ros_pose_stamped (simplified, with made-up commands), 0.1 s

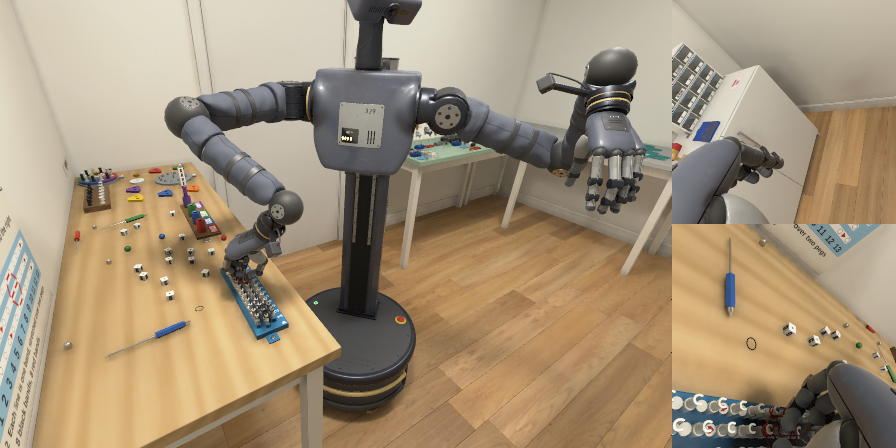R 464 -194 45, -18 -6 -98, 31 -95 0, 1, tips 18 35 106, 18 58 108, 7 44 72, -10 41 65, -22 39 59. L 390 459 320, 0 0 -100, -100 0 0, 96, tips 15 12 123, 21 -106 124, 4 -106 125, -13 -107 122, -28 -104 102. Base. Camera 1032 164 530, -86 -21 -47, -25 97 3
right_pose: {position: {x: 0.4641, y: -0.1936, z: 0.0446}, orientation: {x: 0.983, y: 0.155, z: -0.096, w: 0.016}}
right_gripper: {position: 0.0006}
right_thumb: {thumb_x: 0.0176, thumb_y: 0.0354, thumb_z: 0.1064}
right_index: {index_x: 0.0183, index_y: 0.0583, index_z: 0.1079}
right_middle: {middle_x: 0.0065, middle_y: 0.0437, middle_z: 0.0718}
right_ring: {ring_x: -0.0101, ring_y: 0.0410, ring_z: 0.0646}
right_little: {little_x: -0.0216, little_y: 0.0386, little_z: 0.0588}
left_pose: {position: {x: 0.3898, y: 0.4592, z: 0.3198}, orientation: {x: 0.707, y: -0.707, z: 0.000, w: 0.000}}
left_gripper: {position: 0.0960}
left_thumb: {thumb_x: 0.0150, thumb_y: 0.0120, thumb_z: 0.1231}
left_index: {index_x: 0.0211, index_y: -0.1057, index_z: 0.1242}
left_middle: {middle_x: 0.0040, middle_y: -0.1062, middle_z: 0.1253}
left_ring: {ring_x: -0.0125, ring_y: -0.1069, ring_z: 0.1215}
left_little: {little_x: -0.0281, little_y: -0.1044, little_z: 0.1022}
base: {forward: 0.0000, left: 0.0000, turn_left: 0.000}

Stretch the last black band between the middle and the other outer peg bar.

right_pose: {position: {x: 0.4827, y: -0.2086, z: 0.0533}, orientation: {x: 0.984, y: 0.158, z: -0.074, w: 0.023}}
right_thumb: {thumb_x: 0.0176, thumb_y: 0.0360, thumb_z: 0.1062}
right_index: {index_x: 0.0181, index_y: 0.0580, index_z: 0.1079}
right_middle: {middle_x: 0.0065, middle_y: 0.0437, middle_z: 0.0732}
right_ring: {ring_x: -0.0101, ring_y: 0.0410, ring_z: 0.0657}
right_little: {little_x: -0.0213, little_y: 0.0386, little_z: 0.0589}
left_pose: {position: {x: 0.3897, y: 0.4592, z: 0.3199}, orientation: {x: 0.707, y: -0.707, z: 0.000, w: 0.000}}
base: {forward: 0.0001, left: 0.0000, turn_left: 0.000}
